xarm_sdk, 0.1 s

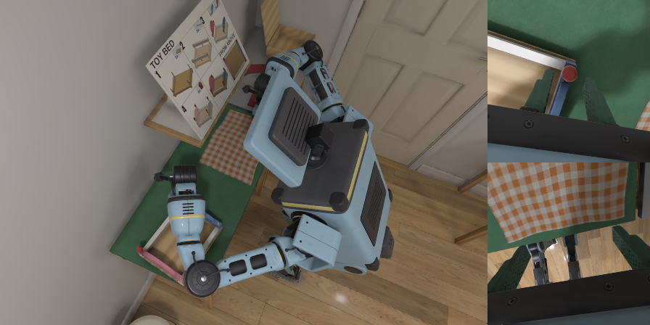R 398 -169 966, 0 0 -100, 0 -100 0, 110. L 548 240 898, 20 0 -98, -2 -100 0, 40. Base. Camera 206 596 1965, 15 -48 -86, -91 -40 6
right.set_servo_cartesian([398.2, -169.2, 966.2, -180.0, 0.0, -0.1])
right.set_gripper_position(850)
left.set_servo_cartesian([547.7, 240.0, 898.4, -179.9, -11.3, -1.4])
left.set_gripper_position(312)
base.move(0.0, 0.0, 0.0)

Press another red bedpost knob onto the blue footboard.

right.set_servo_cartesian([398.0, -169.0, 966.3, -180.0, 0.0, -0.1])
left.set_servo_cartesian([514.6, 243.7, 916.5, -180.0, -7.1, -0.9])
base.move(-0.1, 0.0, 0.0)
